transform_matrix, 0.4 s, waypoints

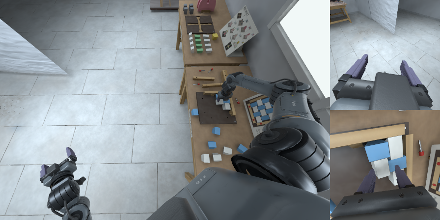R 256 -679 77, -15 -21 -97, -55 -79 26, 55. L 485 391 356, 86 25 -44, 20 -97 -17, 94. Base. Head -36 69. Camera 205 -33 925, 29 -21 -93, -59 -81 0
right matrix: 0.818 -0.554 -0.154 0.256 -0.575 -0.790 -0.212 -0.679 -0.004 0.262 -0.965 0.077; gripper: 0.055
left matrix: 0.465 0.197 0.863 0.485 -0.064 -0.965 0.254 0.391 0.883 -0.173 -0.436 0.356; gripper: 0.094
base: 0.000 0.000 0.000
head: -0.632 1.200

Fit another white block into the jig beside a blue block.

right matrix: 0.988 -0.132 -0.077 0.167 -0.144 -0.974 -0.175 -0.579 -0.052 0.184 -0.981 0.084; gripper: 0.063
left matrix: 0.465 0.197 0.863 0.485 -0.064 -0.965 0.254 0.392 0.883 -0.173 -0.436 0.356
